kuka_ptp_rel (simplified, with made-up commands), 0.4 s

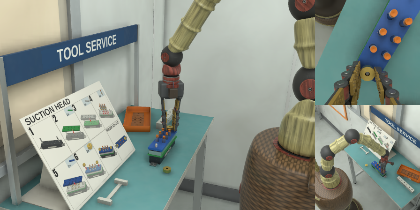R joints 15 14 38 95 0 34 -142, 531 -136 86, -1 0 -100, 79 61 -1, 25. Torso joints 251. Base. Camera 45 985 605, 41 -85 -34, -90 -44 3

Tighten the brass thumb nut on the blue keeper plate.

PTP_REL {A1 -0.06, A2 -0.05, A3 0.03, A4 0.03, A5 -0.29, A6 -0.20, A7 19.80}
GRIP(21.3)
